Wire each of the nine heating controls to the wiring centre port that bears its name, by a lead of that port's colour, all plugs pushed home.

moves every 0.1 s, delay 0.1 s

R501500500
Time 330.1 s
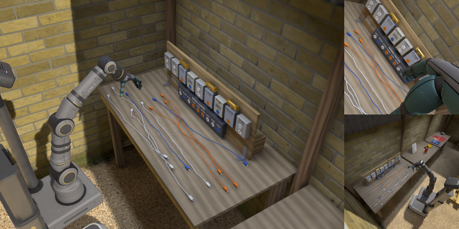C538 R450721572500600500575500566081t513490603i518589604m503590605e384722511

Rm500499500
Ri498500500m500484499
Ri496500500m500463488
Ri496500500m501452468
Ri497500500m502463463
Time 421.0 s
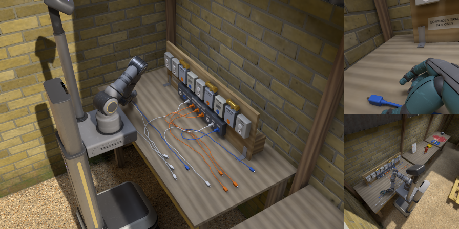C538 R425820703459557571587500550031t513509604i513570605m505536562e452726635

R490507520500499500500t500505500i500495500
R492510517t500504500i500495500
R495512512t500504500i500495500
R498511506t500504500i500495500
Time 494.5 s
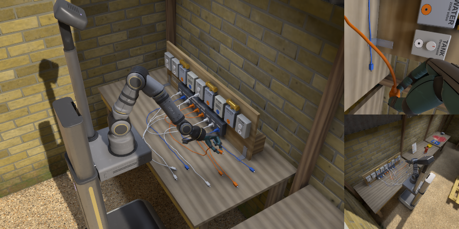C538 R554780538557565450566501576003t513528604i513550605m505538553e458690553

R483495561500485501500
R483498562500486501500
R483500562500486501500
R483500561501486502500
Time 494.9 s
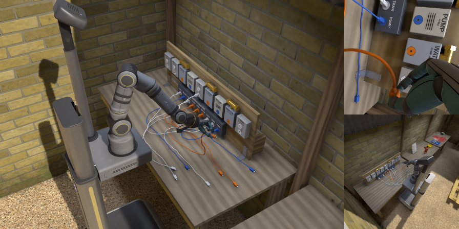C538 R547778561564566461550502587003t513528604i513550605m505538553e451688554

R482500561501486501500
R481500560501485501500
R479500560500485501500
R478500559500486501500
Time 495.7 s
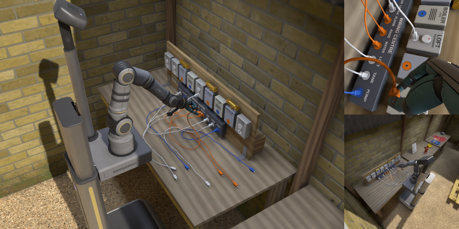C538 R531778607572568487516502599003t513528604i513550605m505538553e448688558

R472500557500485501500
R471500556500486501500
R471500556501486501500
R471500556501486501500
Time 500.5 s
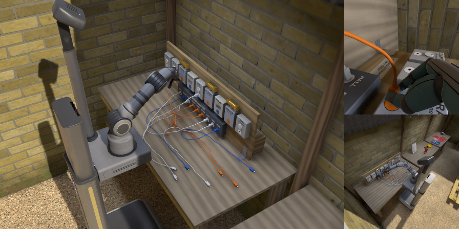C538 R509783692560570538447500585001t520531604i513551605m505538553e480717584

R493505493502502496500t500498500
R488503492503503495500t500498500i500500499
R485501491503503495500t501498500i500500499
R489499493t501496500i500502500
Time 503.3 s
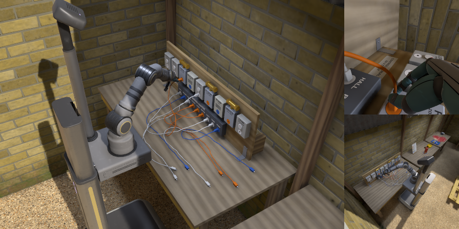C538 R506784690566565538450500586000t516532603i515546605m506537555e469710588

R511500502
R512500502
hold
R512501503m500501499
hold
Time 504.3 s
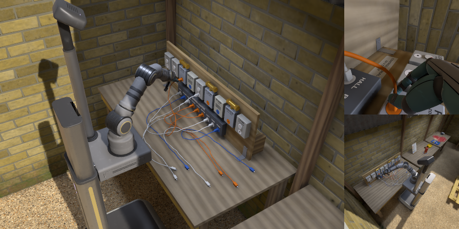C538 R506784690566565538450500587000t516531604i515547605m506537555e469710588

R498500496t497490501i498511501
R496500495i498511501
R495500497t499496500i499505500m500500502
R498499498t500499500i500501500
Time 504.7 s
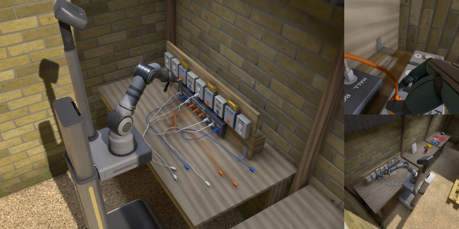C538 R505784689566565538450500587013t513522605i513558605m506537561e466708588

Ri500499500
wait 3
R501500500t500503500i500497500
R501499501t499505500i500494500
R501499501
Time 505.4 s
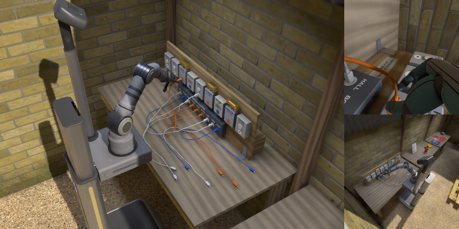C538 R505784689566565538450500587011t513523604i513556606m506537562e466708588

Rt500505500i501494500
R502500500t500504500i501494500
Rt500504500
R504500500t500504500
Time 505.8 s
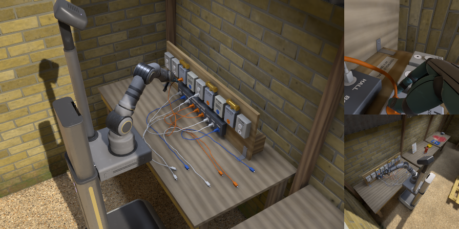C538 R505784689566565538450500587002t513528605i513549606m506537562e467709588

R504499500t501504499i501495498
R505499501t501508498i501491497m500500498
R506499501t501509497i502490496m500500497
R507499502t500510496i501489496
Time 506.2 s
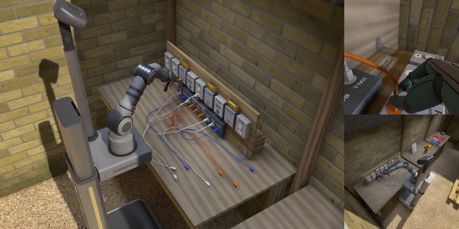C538 R506784690566565538450500587000t513531604i514546605m506537561e468709588

R509500502m500500497
R510500502t500510497m500500497
R511499502
R511499502
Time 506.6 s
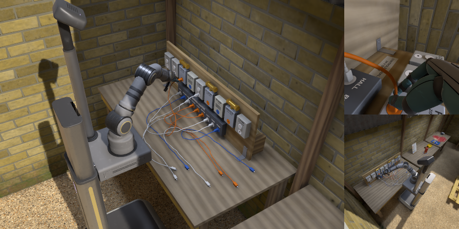C538 R506784690566565538450500586000t514530604i514545605m506537557e469710588

Rm500500498
R511499502
hold
Ri501492497m500500498
hold
R513499501
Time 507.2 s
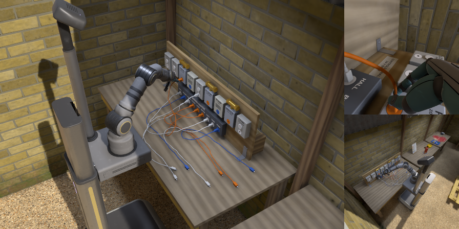C538 R506784690566565538450500586000t514530605i514544605m506537554e469710588

R514499501t499510497m500501499
R515499501
R516499502
hold
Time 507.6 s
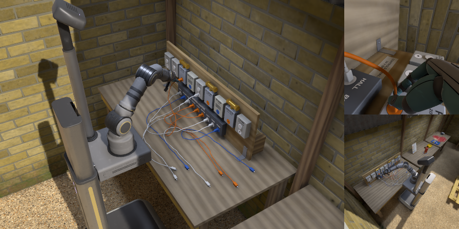C538 R506784690565565538449500586000t514530605i514544605m506538553e470711587

hold
R507499501t499509497i501493498
R500499499t499502499i500501500m500500501
R498499498501501499500t498488500i499515501m500499503
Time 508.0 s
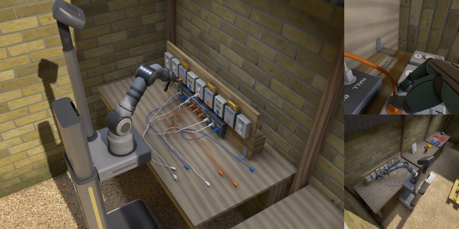C538 R506784690566565538450500586000t514530605i514544605m506538553e470710588

R496498497t499479500i499525500m499499508
R489491493t499478500i499525500m500499505
R483484488t500486500m500500503
R479477480500501500500i500506500m500500503
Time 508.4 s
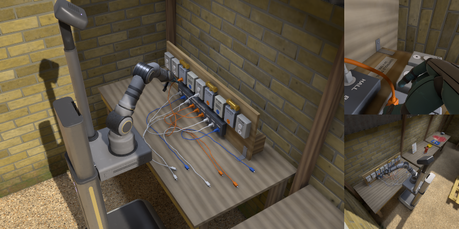C538 R503782688566564538450500587031t513509605i513570605m505537559e464705587

R480475471500503500500i500501500
R488481458500506500500
R499490447500509500500
R508497440500511500500
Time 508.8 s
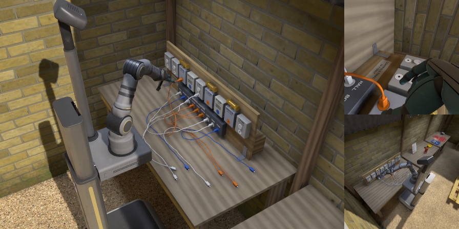C538 R498775674569564534456500590034t513507605i513571605m505537562e453695578

R512500437499511500500
R514501437499511501500
R516502437499512501500
R518503438500512500500
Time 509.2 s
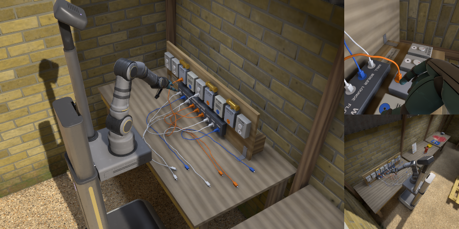C538 R503775650573565524469500595034t513507605i513571605m505537562e447690566

R521504439500512500500
R527506443500512500500
R534508448499512500500
R541511453499511500500
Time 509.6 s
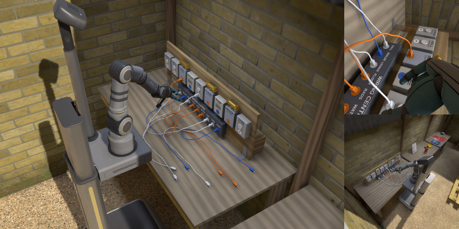C538 R512777629575564513484499599034t513507605i513571605m505537562e445688559

R545513457499511500500
R545514457500511500500
R543515455500511500500
R540515453500511500500
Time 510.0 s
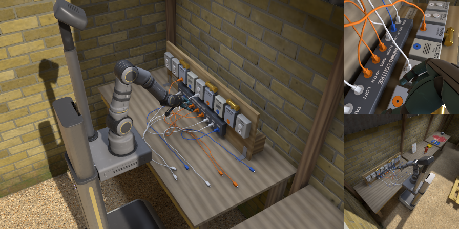C538 R529782612576564502498500600034t513507605i513571605m505537562e452689561

R538516451500511500500
R536516450500511500500
R535516449500511500500
R534515449500512500500
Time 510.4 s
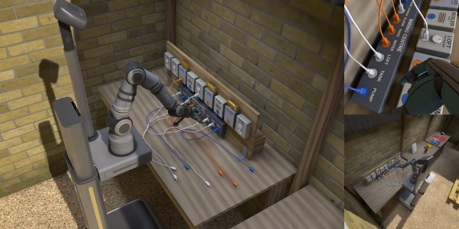C538 R543788593576565491512500599034t513507605i513571605m505537562e461693562

R534515449499512500500
R534515449499511500500
R535516449500511499500
R535516449500511499500
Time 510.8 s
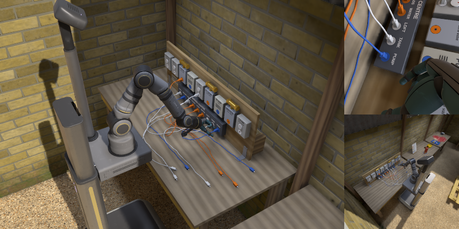C538 R556794574574565480526500597034t513507605i513571605m505537562e471698562

R534516449500511500500
R534515449500511500500
R535516449500512500500
R537517454500512500500
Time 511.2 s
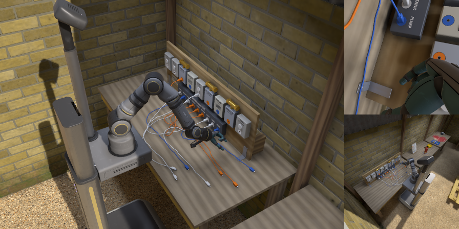C538 R569800555570565470540500592034t513507605i513571605m505537562e482706559

R540519461500511500500
R544521472499511500500
R546523481499511499500
R547523491500510499500
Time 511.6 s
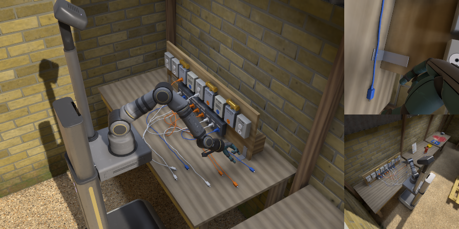C538 R585808542565565460553500585034t513507605i513571605m505537562e492718556

R546523498500509499500
R540520502500508500500
R531516504500506500500
R519508503
